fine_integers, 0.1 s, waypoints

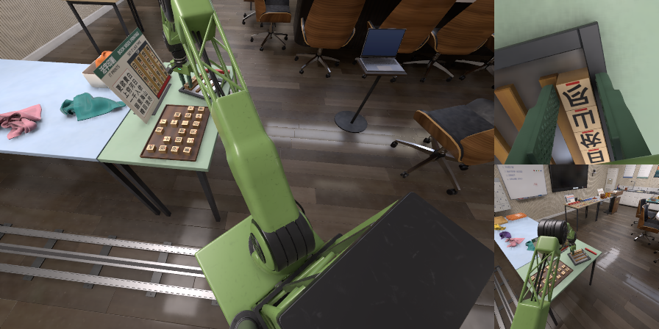R 1012 -138 21, 0 0 -100, 87 50 0, 37. Base. Camera -1 154 669, 47 -33 -82, -57 -82 0
101215,-13786,2145,15762,27141,-45,3706,0,0,0

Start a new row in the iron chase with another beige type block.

101144,-13799,3786,15668,27188,-45,3624,-4,16,-1
